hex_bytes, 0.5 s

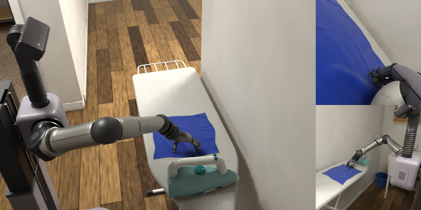R 57 1000 1025, 1 100 0, 99 -1 16, 81, tips 13 -6 104, 18 89 104, 3 88 106, -11 90 102. Camera 1892, -4 59 80, 100 6 0

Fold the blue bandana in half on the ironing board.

7FE8726AF8008008000008047C97FF80080080081882A7F7800800800
